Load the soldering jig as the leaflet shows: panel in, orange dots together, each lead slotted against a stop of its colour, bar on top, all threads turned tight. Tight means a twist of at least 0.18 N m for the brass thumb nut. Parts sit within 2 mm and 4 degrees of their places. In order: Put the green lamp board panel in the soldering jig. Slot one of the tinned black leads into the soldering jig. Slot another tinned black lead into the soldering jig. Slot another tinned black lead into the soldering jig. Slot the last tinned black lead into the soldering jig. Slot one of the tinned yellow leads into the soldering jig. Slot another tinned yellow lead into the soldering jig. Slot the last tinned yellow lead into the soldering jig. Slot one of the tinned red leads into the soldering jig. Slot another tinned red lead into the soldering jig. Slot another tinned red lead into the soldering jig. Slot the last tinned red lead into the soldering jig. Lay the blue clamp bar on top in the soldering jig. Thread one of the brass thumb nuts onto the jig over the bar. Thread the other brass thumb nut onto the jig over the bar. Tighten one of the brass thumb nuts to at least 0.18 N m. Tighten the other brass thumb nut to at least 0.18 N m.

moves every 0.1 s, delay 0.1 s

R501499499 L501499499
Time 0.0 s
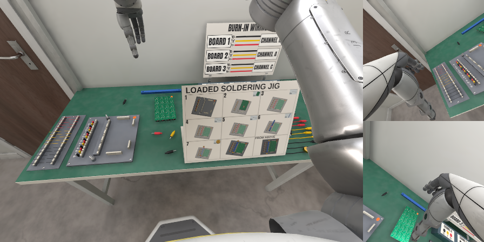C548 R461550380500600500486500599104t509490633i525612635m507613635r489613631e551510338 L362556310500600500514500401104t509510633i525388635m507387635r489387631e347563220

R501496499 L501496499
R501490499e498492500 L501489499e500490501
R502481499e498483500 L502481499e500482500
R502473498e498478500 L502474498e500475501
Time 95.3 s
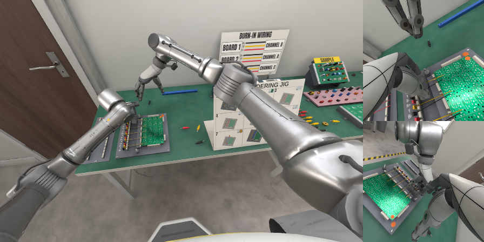C549 R464614396500600499408500460104t509490633i525612635m507613635r489613631e543564343 L439644378515598490521487403000t519455622i520442623m507452573r489456565e394616284

L500504499
L499502499
Lt500500499i500500499m500500501r500500501
Lt499504500i499497500m500501504r500501504
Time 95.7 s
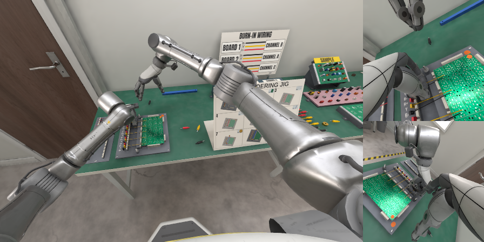C549 R464614396500600499408500460104t509490633i525612635m507613635r489613631e543564343 L439647378517598491522487403000t519455622i520442623m507452574r489456566e394617283

Lt499506500i499495501m500501504r500501505
Li499495501m500501504r500500504
Lm500500502r500500502
Lm499499502
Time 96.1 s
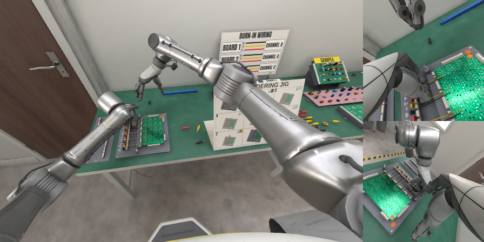C549 R464614396500600499408500460104t509490633i525612635m507613635r489613631e543564343 L439647378517598491522487403000t518461622i519438624m507454578r489457570e394617283

hold
hold
L497490498501500500500t500499500
L490482497502500501500
L473485494506501502500
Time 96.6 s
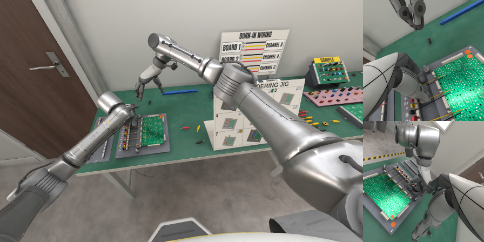C549 R464614396500600499408500460104t509490633i525612635m507613635r489613631e543564343 L438645378517598491522488403000t518461622i519436624m506453580r489457571e392616282

L457493491509502502500
L445499489510502502500
L442499489511501502500e467495461
L443500489511501503500
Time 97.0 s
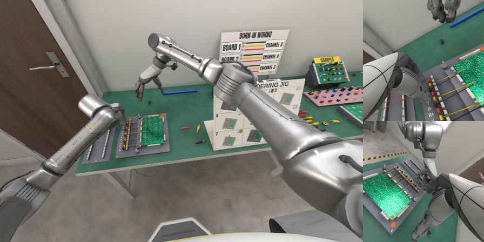C549 R464614396500600499408500460104t509490633i525612635m507613635r489613631e543564343 L422642376514599501520498402000t518461622i519436624m506453580r489457571e383616273

L446500489511501503500
L454502491509501503500
L464505493508501502500
L478510495
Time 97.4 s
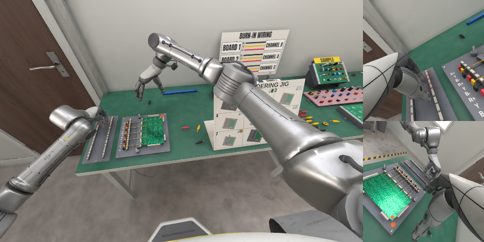C549 R464614396500600499408500460104t509490633i525612635m507613635r489613631e543564343 L400643373511598515518513403000t518461622i519436624m506453580r489457571e373614257

L490514497502500501500
L497515499
L500515499
L501509499
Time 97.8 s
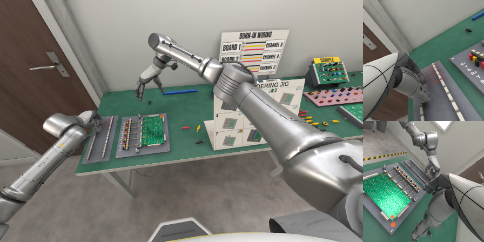C549 R464614396500600499408500460104t509490633i525612635m506613635r489613631e543564343 L394648372510598519518517403000t518461622i519436624m506453580r489457571e372615252

hold
hold
Lt500498500
Lt501495500i500502501
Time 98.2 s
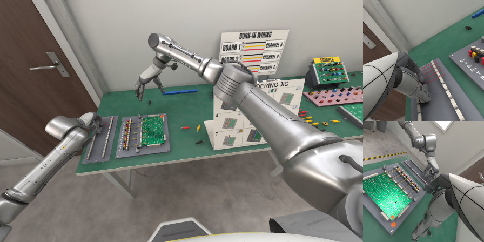C549 R464614396500600499408500460104t509490633i525612635m507613635r489613631e543564344 L394650372510598520518518403000t518461622i519437623m506453580r489457571e373616252

hold
Lt501495500i500502501
L502501499t500499500i500502501
Lt500501500i500503500
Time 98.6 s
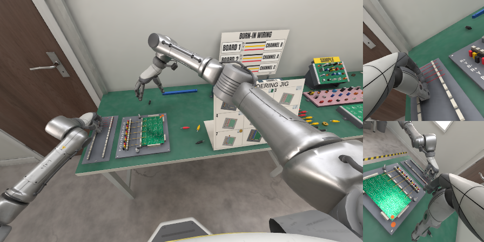C549 R464614396500600499408500460104t509490633i525612635m507613635r489613631e543564344 L394650372510598520518518403000t519456622i519440624m506453580r489457571e373616252

Lt500499500i500499500
Lt501494498i500503497m500500499r500500499
Lm500500498r500500498
hold
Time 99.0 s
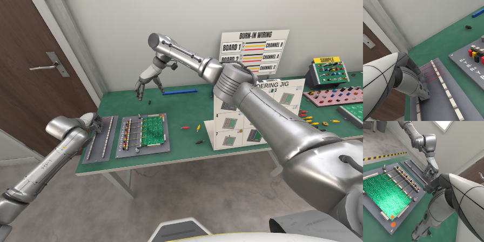C549 R464614396500600499408500460104t509490633i525612635m506613635r489613631e543564343 L394650372510598519518518403000t519455622i520441623m506453580r490457571e373616252

L501497500m500500498r500499498
L502489499
L506481497499500500500t500496499i500503500
L519479491497501500500
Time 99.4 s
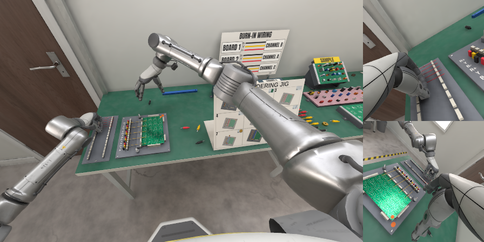C549 R464614396500600499408500460104t509490633i525612635m506613635r489613631e543564343 L394649371510598519518517403000t519453621i520443622m507453577r489456568e372616252

L533483484495501500500t500497499
L543490478493502499500t500496498i500503499
L547496475491502499500t500496498e506502509
L549499474491502499500
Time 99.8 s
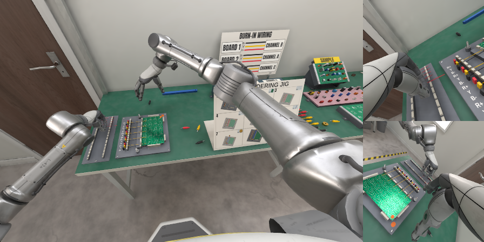C549 R464614396500600499408500460104t509490633i525612635m507613635r489613631e543564343 L405643366510599513516512402000t519453622i520444623m507453577r489456568e372615253

L549499475491502500500
L549499475491502500500
L549498476491502499500
L547499476492502499500
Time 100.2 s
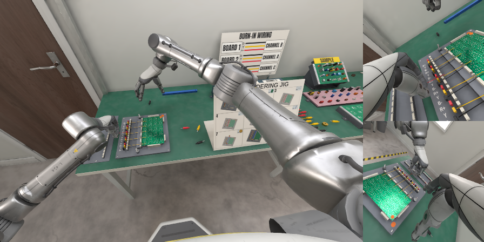C549 R464614396500600499408500460104t509490633i525612635m507613635r489613631e543564343 L424643355511599501514500401000t519453622i520444623m507453577r489456568e377618257

L543499478492502499500
L534499482494502500500
L524499487495502500500
L513499493
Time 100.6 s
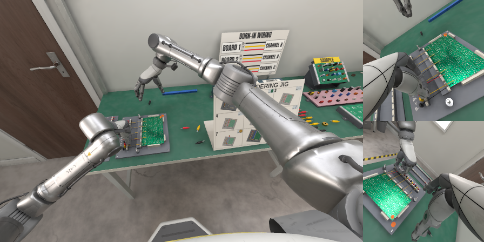C549 R464614396500600499408500460104t509490633i525612635m507613635r489613631e542564343 L442643345511599491512489401000t519453622i520444623m507453577r489456568e384623263

hold
hold
L500500500500500499500
L500504500500500498500
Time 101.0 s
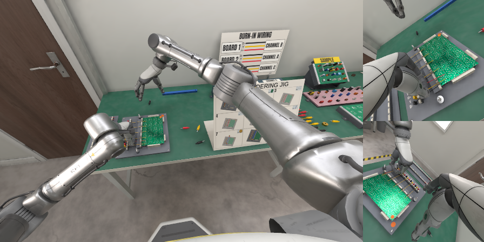C549 R464614396500600499408500460104t509490633i525612635m507613635r489613631e542564343 L444643344512599489511488401000t519453622i520444623m507453577r489456568e385623264

L499509499501500496500
L499509499
L500507499
L500504499500500500500
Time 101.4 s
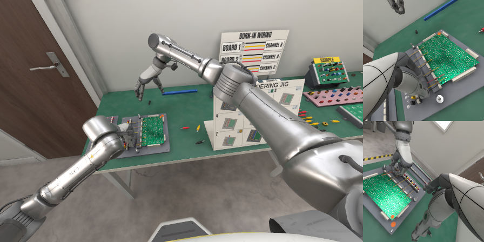C549 R464614396500600499408500460104t509490633i525612635m506613635r489613631e542564343 L444646345516598489510488401000t519453622i520444623m507453577r489456568e385624261

L500502499t500499499i500502500m500500501r500501501
Lt500501500i500499501m500500502r500501502
Lt499504500i499496501
Lt499507500i499493501m500500502r500500502
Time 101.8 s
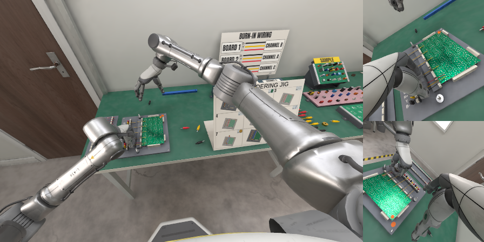C549 R464614396500600499408500460104t509490633i525612635m506613635r489613631e542564343 L443647345516598489510488401000t519454622i520444623m507453578r490457569e385624260

Lm500500502
Li500498500
hold
hold
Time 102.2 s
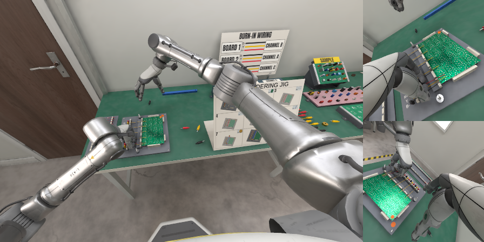C549 R464614396500600499408500460104t509490633i525612635m507613635r489613631e542564343 L443647345516598489510488401000t518460622i519438624m507453580r489457571e385624260

L499491500
L495484503501500500500
L482485511503499501500e488489504
L469492518506499501500e484487498
L459497524507498501500
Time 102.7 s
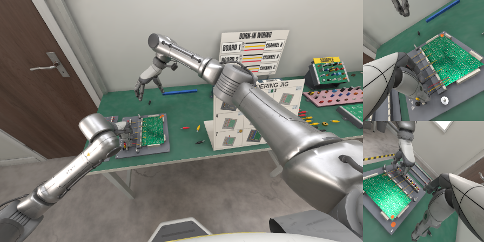C549 R464614396500600499408500460104t509490633i525612635m507613635r489613631e542564343 L440643347515598491511489401000t518460622i519438624m507453580r489457571e382622261

L456499525508498501500
L456499526508498502500
L456499526508498502500
L456499526508498502500
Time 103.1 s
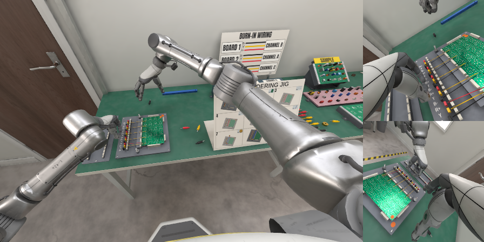C549 R464614396500600499408500460104t509490633i525612635m507613635r489613631e543564343 L423642358514599501513499401000t518460622i519438624m507453580r489457571e376617258

L456499526509497502500
L457499525509497502500
L460501523508498502500
L469503518506498502500
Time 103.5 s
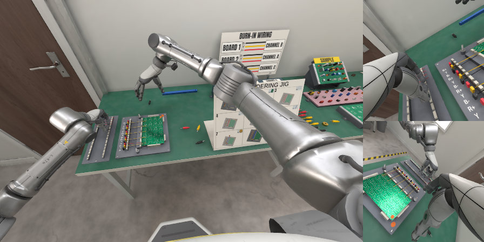C549 R464614396500600499408500460104t509490633i525612635m507613635r489613631e543564343 L404642369512599512516510402000t518460622i519438624m507453580r489457571e373614256

L479507513505499501500
L489510507
L495513503
L500514500
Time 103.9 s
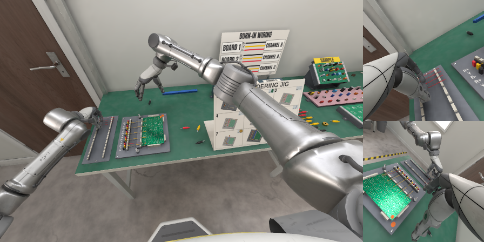C549 R464614396500600499408500460104t509490633i525612635m507613635r489613631e543564343 L394645375510598519517517403000t518460622i519438624m507453580r489457571e372614256

L501514499
L501508499
hold
hold
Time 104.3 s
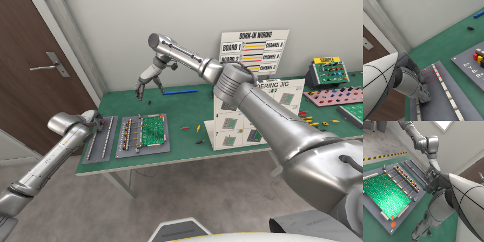C549 R464614396500600499408500460104t509490633i525612635m507613635r489613631e543564343 L393650376510598519517517403000t518460622i519439623m507453580r489457571e374616255

Lt500499500i499500501
Lt501495500i500503501
Li500503501
Lt501495500i500503501
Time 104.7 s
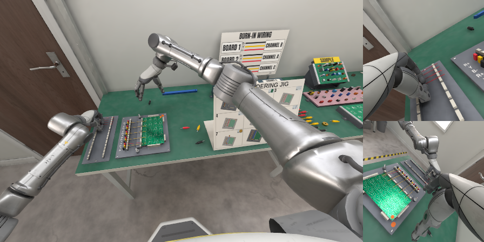C549 R464614396500600499408500460104t509490633i525612635m507613635r489613631e543564344 L393650376510598520517518403000t518459622i519440623m507453580r489457571e374616255

Lt500498499i500501499
Lt501489495i502510494m500500498r500500498
Lt502479489i504519487m500500496r500500497
Lt503475486i505522484r500500497
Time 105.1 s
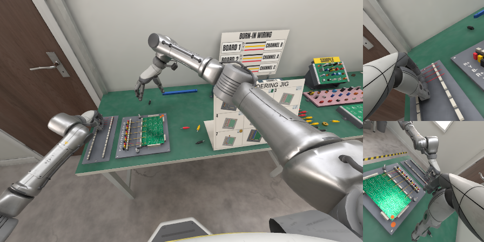C549 R464614396500600499408500460104t509490633i525612635m507613635r489613631e543564343 L393651376510598519517517403000t519455621i520444622m507453579r490456570e374616255

Lt502480490i503516489m500500497r500500497
L501499500t502484493i503514492m500500497r500500497
L502492500t501487495i502510495m500500497r500500497
L505483498t500490497i501507497m500500497r500499497
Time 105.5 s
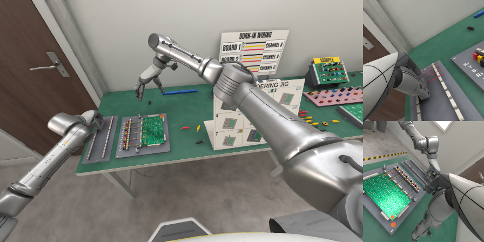C549 R464614396500600499408500460104t509490633i525612635m507613635r489613631e543564344 L393650376510598519517517403000t519454620i520446621m507453575r490456566e374616256

L516479493498500500500t500494498i501504498m500499498
L530482486495501500500t500497499i500501500m500499500r500499501e499495509
L541489482492502500500i500503499m500500502r500500502e503498511
L546495481492502500500t500495498r500500502e507502513
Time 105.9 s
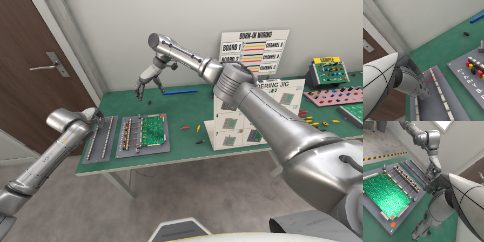C549 R464614396500600499408500460104t509490633i525612635m507613635r489613631e543564343 L399644373510598516517514402000t519455622i520444622m507452572r490455564e373615257

L549498480491502499500t500494497i501506497m500500502
L549499479491502499500t500493497m500500501
L549498479491502499500t501492497i502507497
L549498480491502500500t501491496i502508496
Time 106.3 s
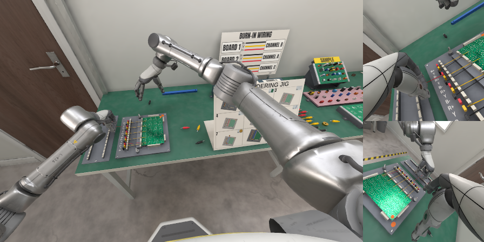C549 R464614396500600499408500460104t509490633i525612635m507613635r489613631e543564343 L420643363511599503514501401000t519455622i520443623m507453574r489455566e378617262

L547499481492502500500t501491496
L543499482492502499500t500496499i499503499m500500497r500499497
L533499485494502499500t500499500i499501500
L523499489495501500500t500499499r500500499
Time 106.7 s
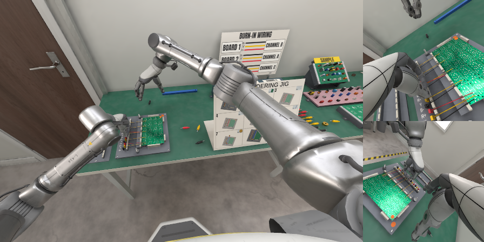C549 R464614396500600499408500460104t509490633i525612635m507613635r489613631e543564343 L436643357512599493512492401000t519455622i520443623m507453574r489455565e384620267

L513499494m499500500
Lm500500501
Lr500500501
Lm500500501
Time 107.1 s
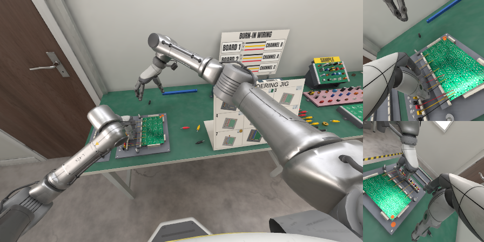C549 R464614396500600499408500460104t509490633i525612635m507613635r489613631e542564343 L443643354512599489512487401000t519456622i520443624m507453573r489455564e387621270

L500500499500500499500
L500503498501499497500
L500507498501499495500
L500508498501499496500
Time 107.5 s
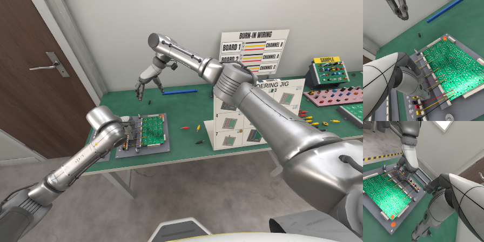C549 R464614396500600499408500460104t509490633i525612635m507613635r489613631e543564343 L442644353515598489512488401000t519456622i520443624m507453573r489455565e387621269

L500507498
L500504499
L500502499500500500500
L500501499t500499499i500500499m500500502r500501502
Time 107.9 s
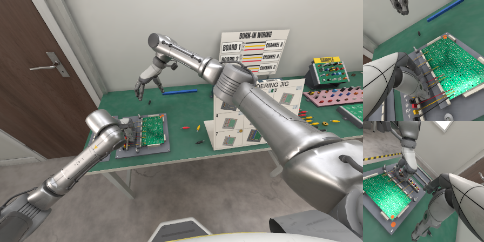C549 R464614396500600499408500460104t509490633i525612635m507613635r489613631e543564343 L442647353517598490512488401000t519456622i520443624m507453573r489455565e387623266

Lt500503500i500497500r500501504
Lt499505500i499495500m500500502r500501506
Lm500500502
Lm500500502
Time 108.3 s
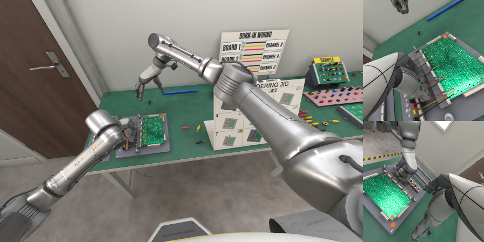C549 R464614396500600499408500460104t509490633i525612635m506613635r489613631e543564343 L442647353517598490512488402000t518460622i519439623m507453575r490456570e387623265

Lm500500502
Lm500500502
Lm500500502
Lm500500502
Lm500500502
L500497500
L498490501
L492483503501500500500
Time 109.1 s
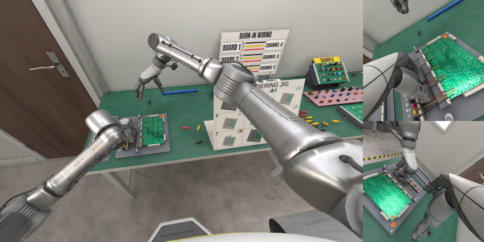C549 R464614396500600499408500460104t509490633i525612635m507613635r489613631e543564343 L442647353517598490512488402000t518461622i519437624m507453579r490456571e386623265

L478486511504499501500
L463493519507499502500
L453498524508498502500
L450499525509498502500e482488491
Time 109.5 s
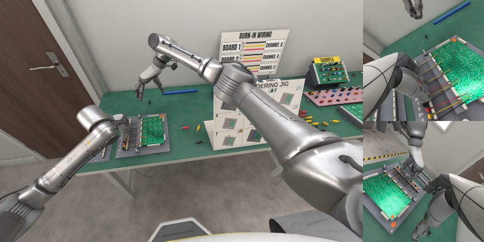C549 R464614396500600499408500460104t509490633i525612635m507613635r489613631e542564343 L431642359516599496513494401000t518461622i519437624m507453580r490456571e380619264

L450500526509498503500e484488491
L450500525510498503500t500499500
L450499525510498502500
L452500524509498502500
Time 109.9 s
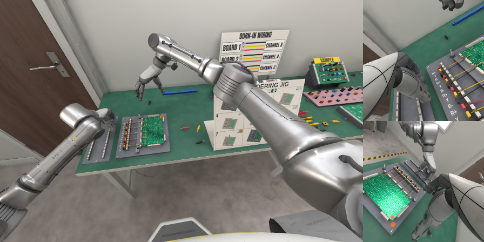C549 R464614396500600499408500460104t509490633i525612635m506613635r489613631e543564343 L413643369513599507515505401000t518461622i519437624m507453580r490456571e376615261

L460502521508498502500
L470505516507499502500
L483510508
L492513504
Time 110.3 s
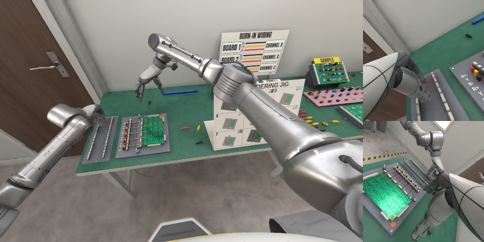C549 R464614396500600499408500460104t509490633i525612635m506613635r489613631e543564343 L396644379511598517517515403000t518460622i519437624m507453580r490456571e374613260

L498515501501499501500
L500514500
L502509499
hold
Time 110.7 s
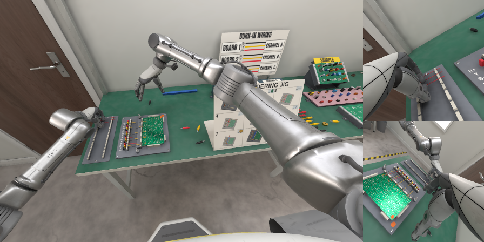C549 R464614396500600499408500460104t509490633i525612635m507613635r489613631e543564343 L393650380510598519517517403000t518460622i519438623m507453580r490456571e376616259

Li500499501
L501501499t500499500
Lt500496500i500502501
hold
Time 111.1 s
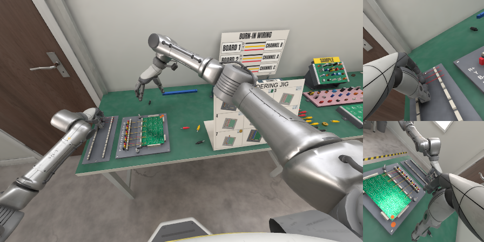C549 R464614396500600499408500460104t509490633i525612635m507613635r489613631e543564344 L393650380510598519517518403000t518460622i519438623m507453580r490456571e376616259

Lt501496500i500502501
Lt500501500i500503500
hold
Lt500497499i500501499
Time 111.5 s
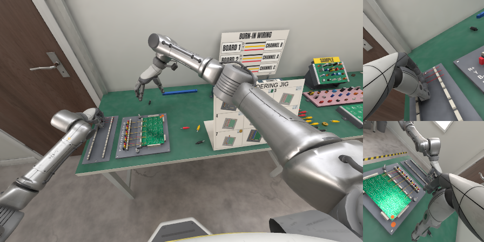C549 R464614396500600499408500460104t509490633i525612635m506613635r489613631e543564343 L393651380510598519518517403000t518457622i519442623m507453580r490456571e376616259

Lt501494498i500502498m500500499r500500498
Lm500500498
Lt501496499r500500498
L501497499t500497499i500502499m500500498
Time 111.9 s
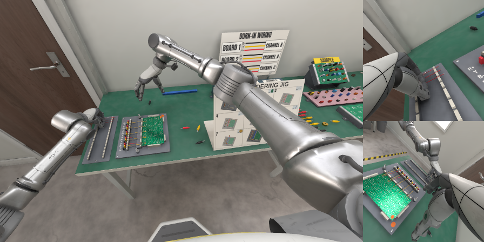C549 R464614396500600499408500460104t509490633i525612635m507613635r489613631e543564343 L393651380510598519517517403000t519456621i520443622m507453579r490456570e376616259

L502488499t500497499r500500499
L507479497t500497499
L524478492496501500500t500497499
L541485486492502499500t500496499i500503499m500500499r500500499
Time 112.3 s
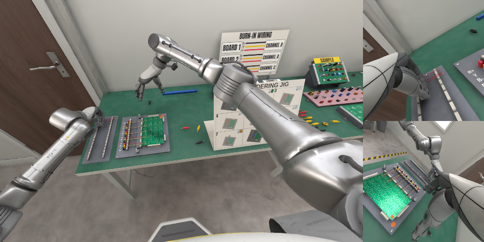C549 R464614396500600499408500460104t509490633i525612635m506613635r489613631e543564343 L395646379510598519518517403000t519454621i520443622m507453577r490456568e375615260

L552492483491503499500t500495499i501504499
L556496482490503500500t500498500i500502500
L557498482490502500500t500497499i500503499e515504521
L556498482490502499500t500496498
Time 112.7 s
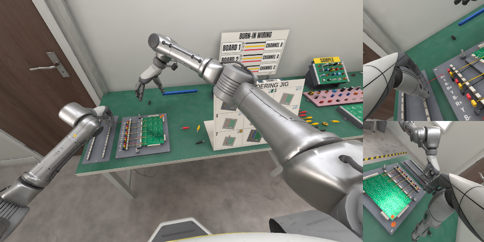C549 R464614396500600499408500460104t509490633i525612635m506613635r489613631e543564343 L415643372511599506514504401000t519454622i520444623m507453576r490456568e379616266

L555499482490502499500t500496498
L550499483490503499500
L540499487492502500500
L528498491494501500500
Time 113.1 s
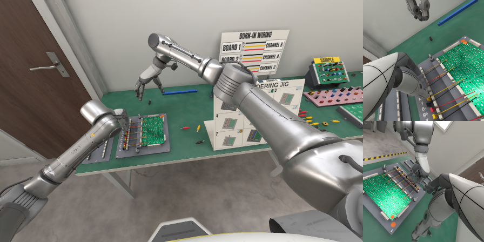C549 R464614396500600499408500460104t509490633i525612635m507613635r489613631e543564343 L434643365512599494512493401000t519454622i520444623m507453576r490456568e385618272

L515498495
L506499497499501499500
hold
hold
